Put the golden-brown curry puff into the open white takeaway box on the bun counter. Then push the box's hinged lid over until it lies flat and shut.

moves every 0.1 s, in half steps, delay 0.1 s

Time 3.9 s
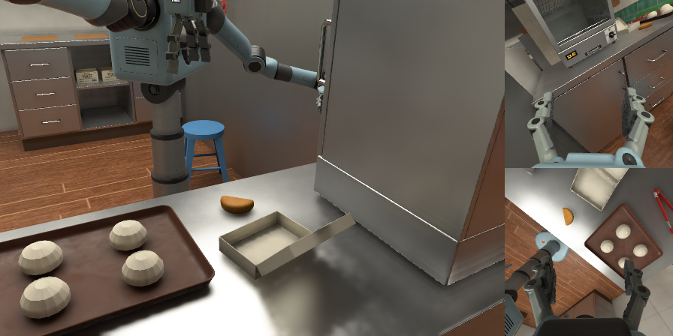C526 R472547447500600500471500404104e395507456 L590619639513515402410543495104e508587682

hold
R500502500
R508516497497500500500
R517540492493502498500
R527568489489504496500
R535592490486502496500
R542610492484502492500
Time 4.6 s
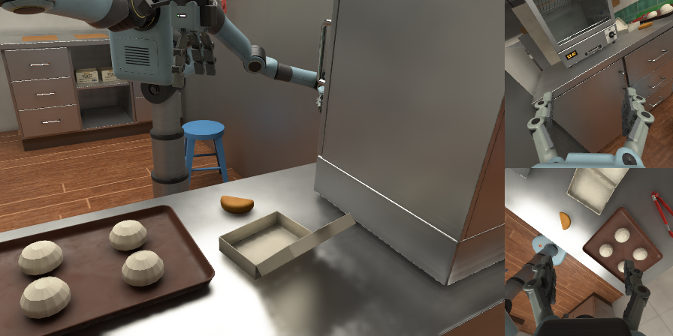C526 R475555445501600496469496405104e397513454 L590619639513515402410543495104e508586681

R547622501482500486500
R551630513479500481500
R552630527482498474500
R550622544485496468500 L498498501
R547608560490496465500
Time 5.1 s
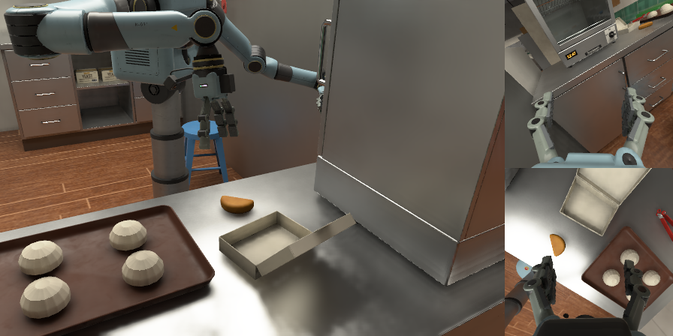C526 R487589447515597480467485407104e400534452 L590619639513515402410543495104e508586681

R540590570495496461500
R534572575497496461500
R527552576500496464500
R519534569501498466500
R512520560502498470500
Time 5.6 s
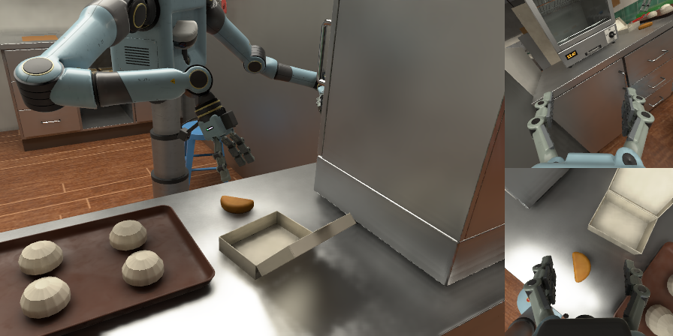C526 R497612465545586475465491407104e394562460 L590619640513515402410543495104e508587682

R506510549503498475500
R503504533504500482500
R501500517
hold
hold
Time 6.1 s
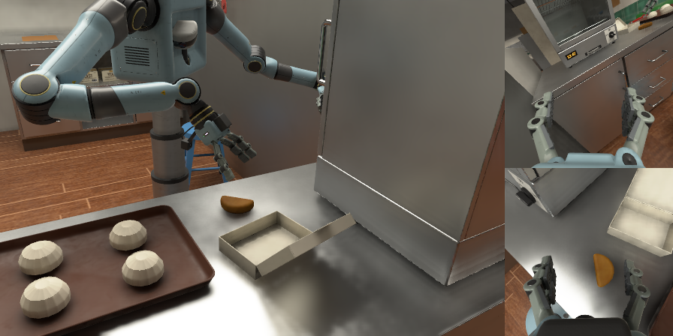C526 R498615476561576476464500407104e387570467 L590619640513515402410543495104e508586682

R497516490500498500490
R492532481500498500481
R488552466
R484564457500500500481
R487562464
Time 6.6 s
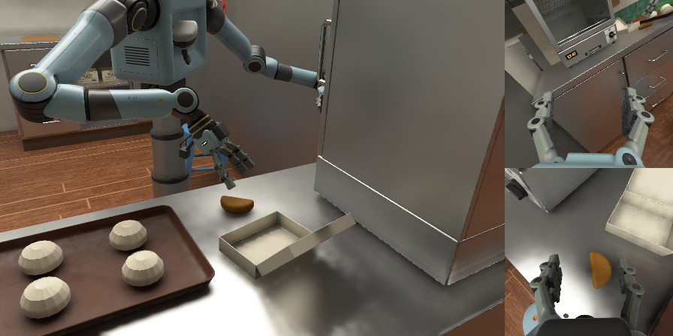C526 R497622472561576477465500406085e385568467 L590619640513515402410543495104e508586682

R490552477500500497496
R494532489
R498516497
hold
hold
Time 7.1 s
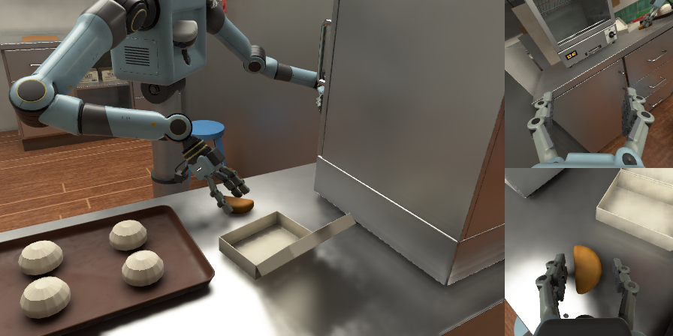C526 R495634466562575477465500406075e382574472 L590619640513515402410543495104e508586682

hold
R500500500500500500470
hold
hold
hold
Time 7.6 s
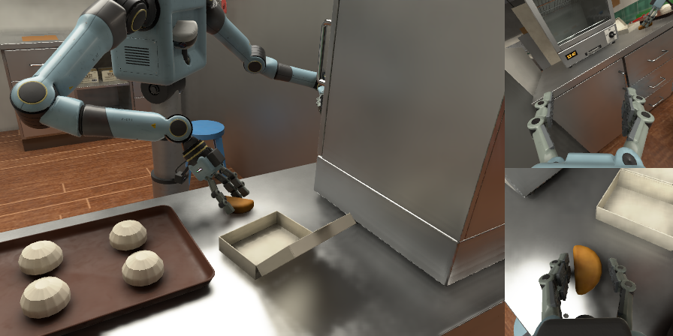C526 R495634466562575477465500406058e382574472 L590619640513515402410543495104e508586682

hold
hold
R500496500
R500488497498502501500
R504476492498504501500
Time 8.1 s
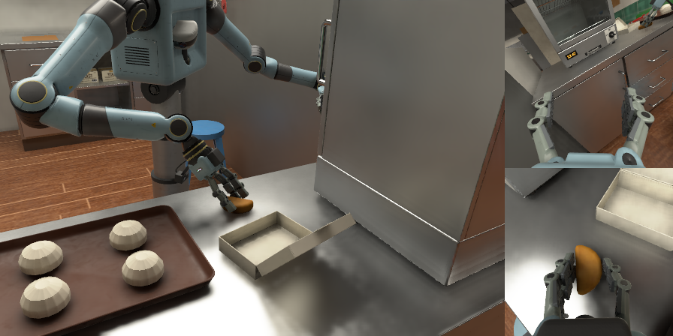C526 R495633466562575477465500406048e382574472 L590619640513515402410543495104e508586682

R512466483498506501500
R517466479498506501500
R516474482
R510484487500502500500
hold
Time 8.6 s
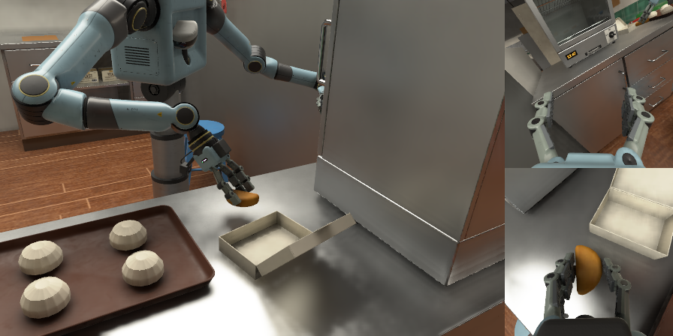C526 R499626462560576474461499408047e386570468 L590619639513515402410543495104e508586682

hold
hold
R506490488498504501500
R515480470497506502500
R526472446499506506500
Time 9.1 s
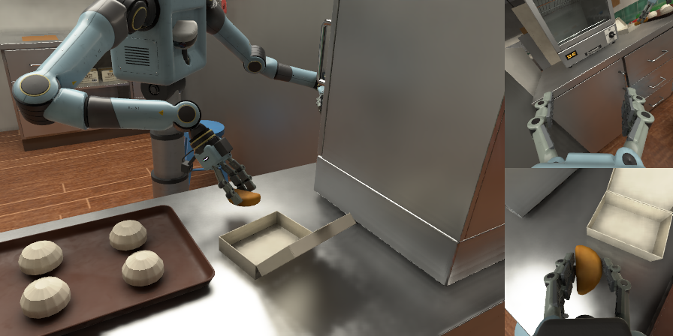C526 R500624459559576472459498409047e387570467 L590619640513515402410543495104e508586682

R534470424502506509500
R536474410505504509500
R535482406509502508500
R532496411508506504500
R526514420506510501500
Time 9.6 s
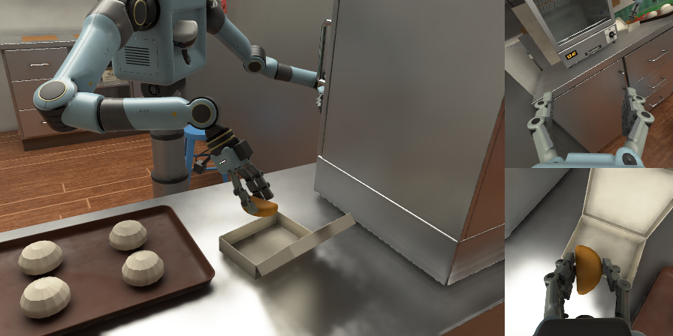C526 R509619438552582475457500410047e400572464 L590619639513515402410543495104e508587682

R520540441498518494500
R514556463491524489500
R506554482489522489500
R502542493490518490500
R499526498492512493500
